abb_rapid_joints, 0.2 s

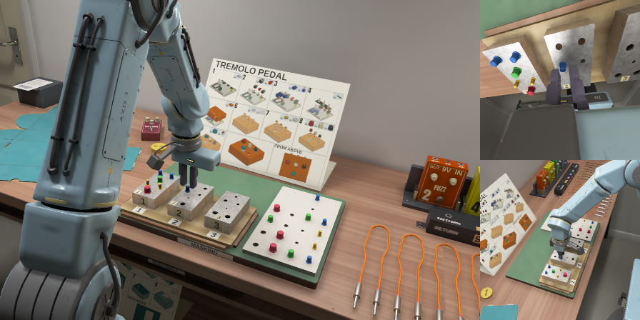R joints -10 26 0 117 -11 43 -1, 494 74 953, 1 1 -100, 0 -100 -1, 13. Torso joints 520. Base. Camera -200 -325 1441, 82 32 -47, 39 -92 6
MoveAbsJ [-9.5,26.0,0.1,116.8,-10.8,42.6,-1.4], vmax, fine, tool0;
g_MoveTo 13.4;
Set_torso [520.2];
Set_base [0.0,0.0,0.0];

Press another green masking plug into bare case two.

MoveAbsJ [-5.8,24.7,0.0,116.2,-11.3,44.8,-5.8], vmax, fine, tool0;
